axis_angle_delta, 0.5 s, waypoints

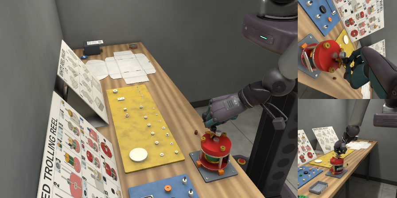R 341 203 132, 6 -50 -87, 99 11 0, 0, tips 17 44 104, 20 55 110, 6 44 65, -10 42 58, -22 41 53. Base. Camera 628 774 614, -11 -84 -53, -99 15 -3

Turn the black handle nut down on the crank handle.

position: -1.0 -1.3 -0.1; rotation: 0.17 0.27 0.95 0.6; thumb: 0.1 0.2 -0.1; index: 0.1 -1.0 -0.6; middle: 0.0 0.1 -0.2; ring: 0.0 0.1 -0.2; little: 0.0 0.1 -0.1
base: 0.0 0.0 0.1
